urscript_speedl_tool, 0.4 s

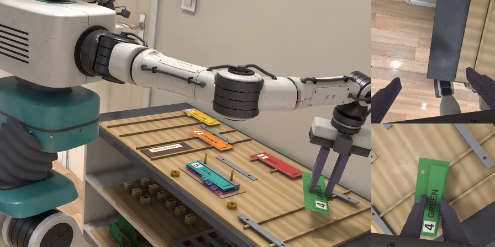R 373 508 1011, -8 99 12, 98 10 -14, 27. L -233 446 1586, 0 100 0, 79 0 -61, 128. Base. Camera 1399, 4 35 94, 99 -11 0

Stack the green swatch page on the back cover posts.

speedl(in_tool([0.057, -0.125, 0.018, -0.03, -0.08, -1.89]), a=5) # right
rq_move(216) # right
speedl(in_tool([0.000, 0.000, 0.000, 0.00, 0.00, 0.00]), a=5) # left
rq_move(0) # left
set_base([0.000, 0.000, 0.000])
